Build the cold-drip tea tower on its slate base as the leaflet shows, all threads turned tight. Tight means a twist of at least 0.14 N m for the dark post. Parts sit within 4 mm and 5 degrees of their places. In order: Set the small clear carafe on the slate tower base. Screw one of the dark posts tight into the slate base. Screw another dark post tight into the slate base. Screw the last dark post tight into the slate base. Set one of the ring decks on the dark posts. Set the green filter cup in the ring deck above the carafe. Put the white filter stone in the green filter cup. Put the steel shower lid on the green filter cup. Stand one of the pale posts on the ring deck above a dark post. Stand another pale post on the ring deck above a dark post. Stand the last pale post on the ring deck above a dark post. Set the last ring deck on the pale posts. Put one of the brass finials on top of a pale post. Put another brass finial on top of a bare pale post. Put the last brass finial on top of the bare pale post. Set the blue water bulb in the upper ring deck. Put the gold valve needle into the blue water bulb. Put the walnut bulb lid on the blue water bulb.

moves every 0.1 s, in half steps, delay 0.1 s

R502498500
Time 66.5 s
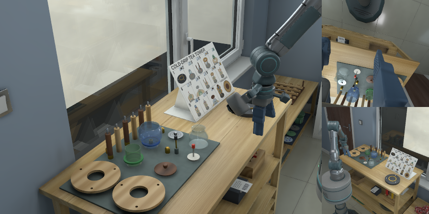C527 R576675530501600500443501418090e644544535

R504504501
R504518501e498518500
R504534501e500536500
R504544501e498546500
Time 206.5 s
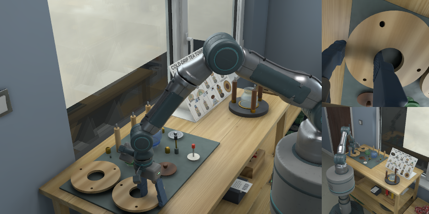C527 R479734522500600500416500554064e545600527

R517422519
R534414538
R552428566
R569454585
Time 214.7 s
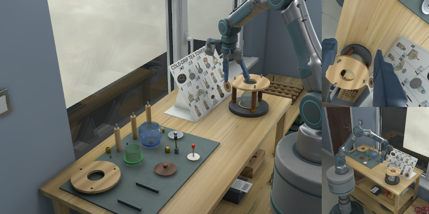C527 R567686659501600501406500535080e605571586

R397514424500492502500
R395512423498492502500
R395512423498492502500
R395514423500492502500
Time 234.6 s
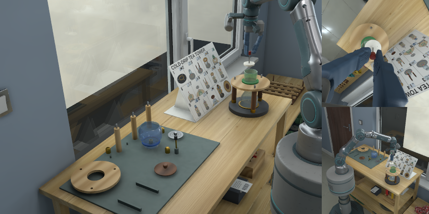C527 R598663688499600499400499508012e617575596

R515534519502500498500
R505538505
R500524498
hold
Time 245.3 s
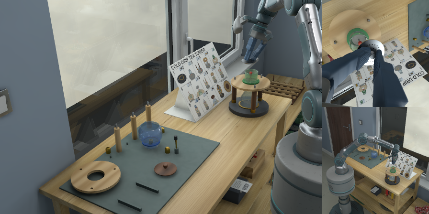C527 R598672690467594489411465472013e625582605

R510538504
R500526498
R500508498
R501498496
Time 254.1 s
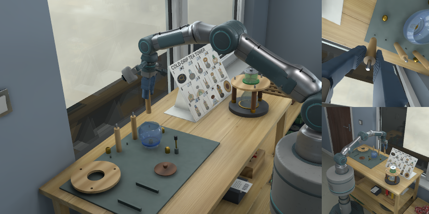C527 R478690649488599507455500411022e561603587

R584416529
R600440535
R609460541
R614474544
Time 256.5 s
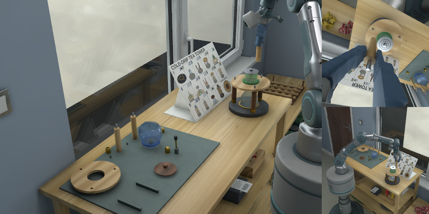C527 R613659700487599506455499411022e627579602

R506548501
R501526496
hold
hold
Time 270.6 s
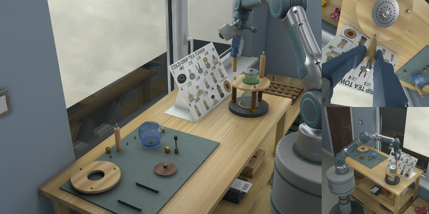C527 R582669699487599504466500406022e613584605

hold
hold
hold
R507510495
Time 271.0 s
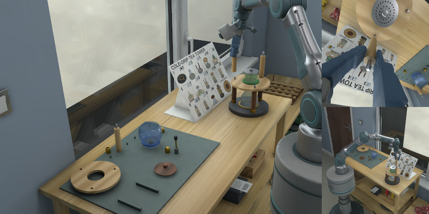C527 R582669698487599504467500406022e613584605

R511524494
R509526495
R505520497
R501518496
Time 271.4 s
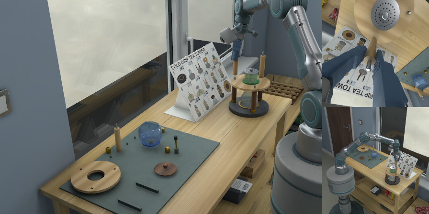C527 R583675698487599504467499406022e613585606

R501516496
R500518498
R500520498
R501512496
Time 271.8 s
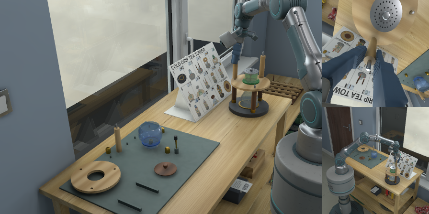C527 R583680698487599504466500406022e613586607

R501502496
hold
hold
R500498498500500500513
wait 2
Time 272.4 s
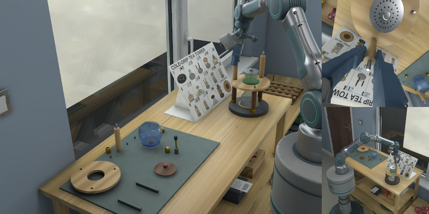C527 R583680698487599504467500406024e613586607

hold
R501496494
R499494492
hold
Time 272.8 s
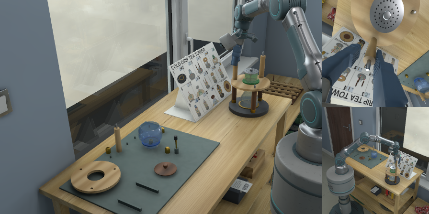C527 R583680698487599504466499406035e613586606

R499496494
hold
hold
hold
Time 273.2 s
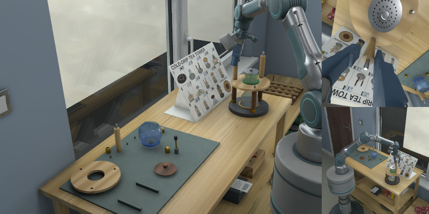C527 R583680697487599504466500406035e613585606

R500476498
R499450496
R493422491
R483408483500500500507
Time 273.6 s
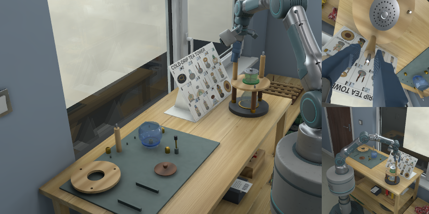C527 R583671697487599504466500406035e613583604

R458418471
R435442454
R416476443
R407500438
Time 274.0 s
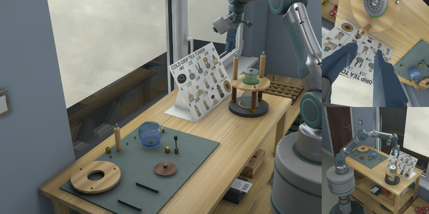C527 R572659690487599504466500406042e610579599

R405516437
R405522437
R406524435
R405522437
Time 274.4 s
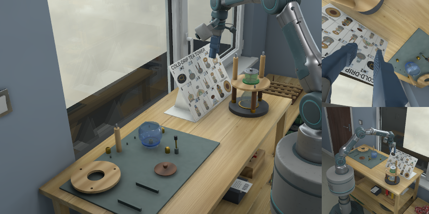C527 R549664676488599504466500406042e600576591

R416522443
R431526454
R458530471
R482530485
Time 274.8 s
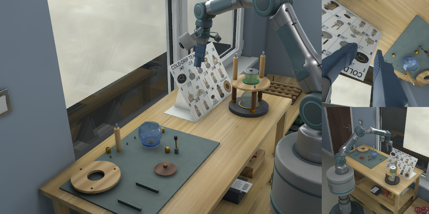C527 R535669667488599504466500406042e595576588

R497520493
hold
R500498498502500502500
hold
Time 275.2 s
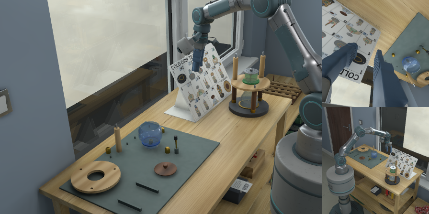C527 R534673666487599504466500406042e593577588

hold
B500501500
B500510500
R501496496 B501525500
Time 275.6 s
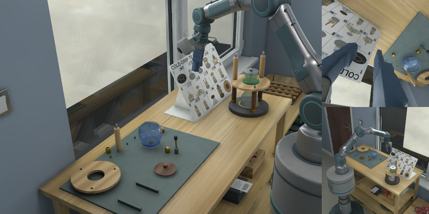C527 R534673666487599505466500406042e593577588

B501540499
B501548499
B501549500
B501541500
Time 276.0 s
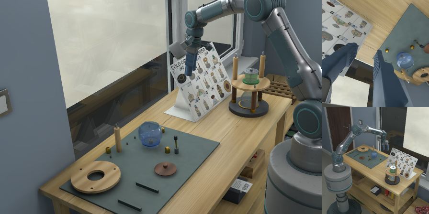C527 R523673651487599505466500406042e584577576

B501527500
hold
hold
hold
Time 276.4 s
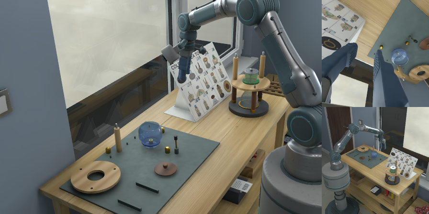C527 R517673644487599505466500406042e577577566

hold
hold
R480500484
R460504471
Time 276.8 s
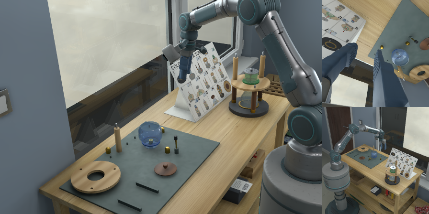C527 R517673644487599505466500406042e577577566

R433510454
R415514441
R404516435
R400514432
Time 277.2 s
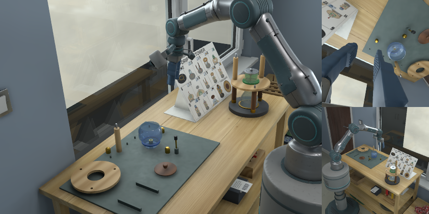C527 R500676633487599505466500406042e568579563

R400516432
R400516432
R400516432
R400516432
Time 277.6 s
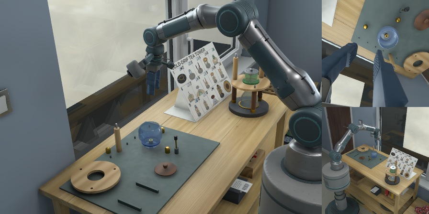C527 R481680621487599505466501406042e560583560

R402516433
R402516435
R402516435
R405520437
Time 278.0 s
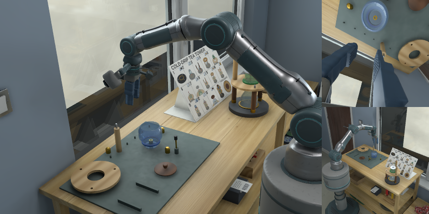C527 R459684607488599505466501406042e547592555

R426534449
R449548463
R475550482
R493542495
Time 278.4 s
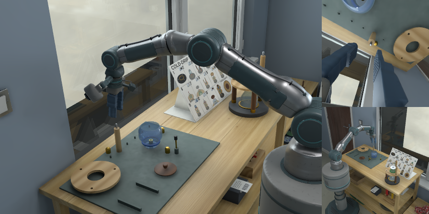C527 R443694597488599505466501406042e535606552

R502524500
hold
hold
hold
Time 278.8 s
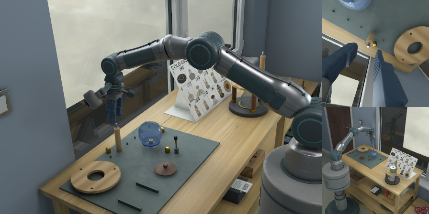C527 R443697597487599505466501406042e534607552

R504498501
hold
R506498503
R506498503
hold
R504496501
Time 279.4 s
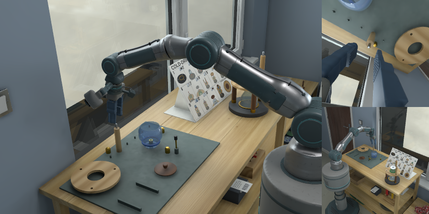C527 R444698597487599505466500406042e534606552

hold
hold
R504520503
R505544505
R505564505
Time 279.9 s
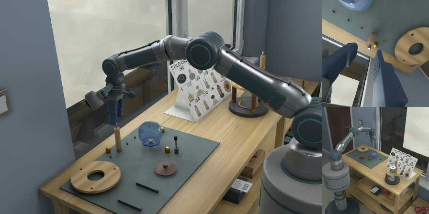C527 R444702598487599505466500406042e534608553

R504564503
R504558501
R504542503
R506522503
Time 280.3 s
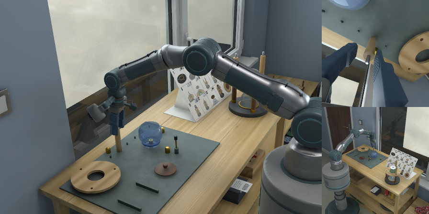C527 R444714599487599505466500406042e532613554

R504506503
hold
R502498498500500500460
R502498498500500500460
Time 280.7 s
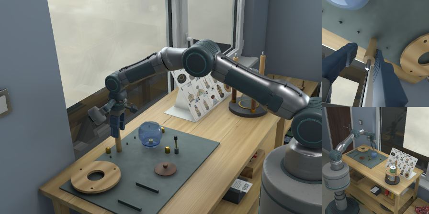C527 R445716599487599505466500406042e531614555

R502496498500500500460
R504496501500500500463
hold
hold
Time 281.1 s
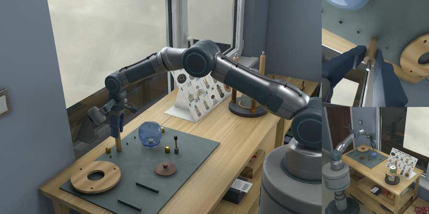C527 R445716599487599505466500406022e531615555

R502496498
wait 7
R502496498
hold
hold
hold
R502472498
R504442499
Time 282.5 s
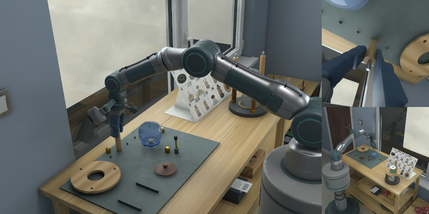C527 R445716599487599505466500406022e531614555

R513406504
R529390511
R553390523
R579406534
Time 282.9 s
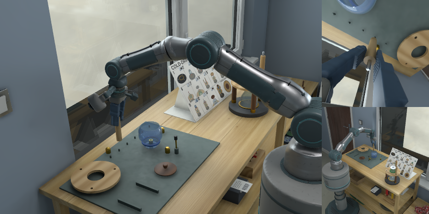C527 R447699600487599505466501406022e536605554

R600432545
R611454549
R617470552
R621474553
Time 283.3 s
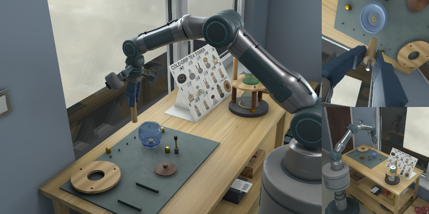C527 R469683610486599505466500406022e554585556

R621476553
R619476553
R619476553
R619476553
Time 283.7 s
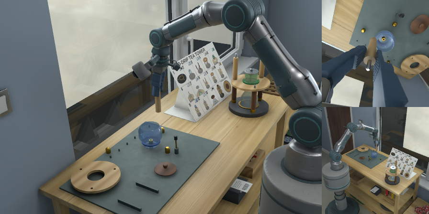C527 R492679620486599505466500406022e565578557

R619476553
R619476553
R617476550
R617476550
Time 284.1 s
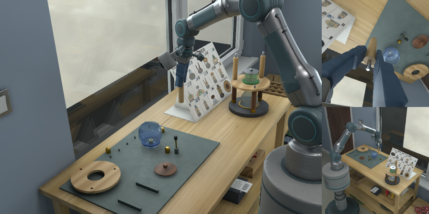C527 R520674633486599505466500406022e582571560

R617476550
R619474553
R619474551
R617476550
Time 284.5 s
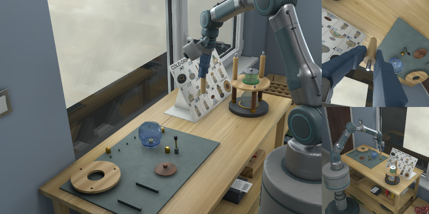C527 R545669645486599504466499406022e593569562

R617476550
R617476552
R617474550
R617474550
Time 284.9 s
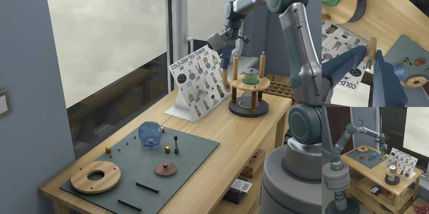C527 R570664656486599504466499406022e602569566

R617476550
R612480547501500496500
R591498540
R566520528
